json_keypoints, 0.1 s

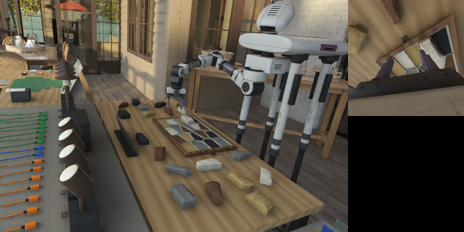R 631 -218 91, 0 0 -100, -94 33 0, 70. Base. Camera 1273 1069 564, -42 -84 -35, -90 42 8
{"arm": {"points": [630.4, -217.9, 211.5, 673.2, -232.7, 91.6, 588.7, -203.0, 91.3]}, "base": [0.0, 0.0, 0.000]}

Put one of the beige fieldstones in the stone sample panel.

{"arm": {"points": [684.5, -260.7, 210.8, 721.2, -288.0, 91.2, 649.8, -233.8, 90.5]}}
